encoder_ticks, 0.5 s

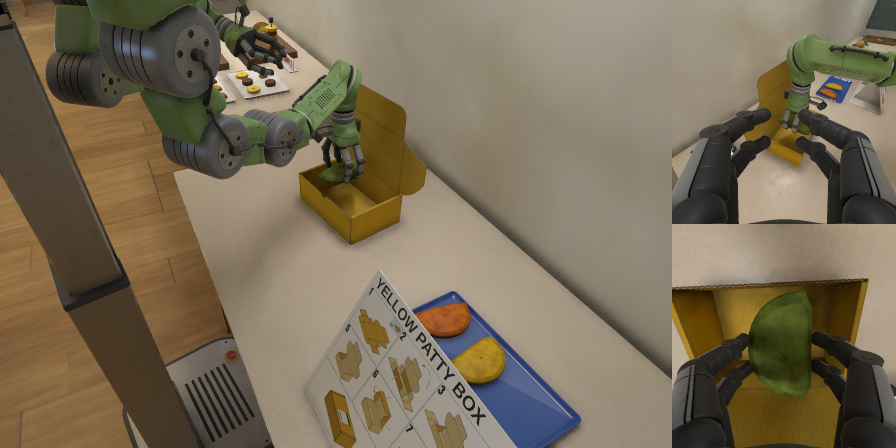R joints -26 15 39 44 41 -120 -22, 539 22 934, 0 0 -100, 2 100 0, 66, tips 18 -45 147, 18 38 147, -18 39 147, -18 -44 147. L joints 42 -33 96 41 123 -137 60, 476 244 1173, 44 -82 -38, -88 -47 0, 30, tips 18 23 147, 18 -23 146, -18 -23 147, -18 23 147. Torso joints 830. Base. Camera -74 -822 1618, 44 63 -65, 82 -57 0
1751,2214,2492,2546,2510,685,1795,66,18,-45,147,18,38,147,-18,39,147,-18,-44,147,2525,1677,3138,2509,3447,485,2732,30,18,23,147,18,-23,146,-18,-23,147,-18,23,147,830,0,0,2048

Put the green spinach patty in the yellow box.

1753,2214,2493,2546,2512,683,1795,52,18,-40,147,18,29,146,-18,30,146,-18,-31,146,2525,1676,3138,2511,3446,486,2732,30,18,23,147,18,-23,146,-18,-24,147,-18,22,146,830,0,1,2049
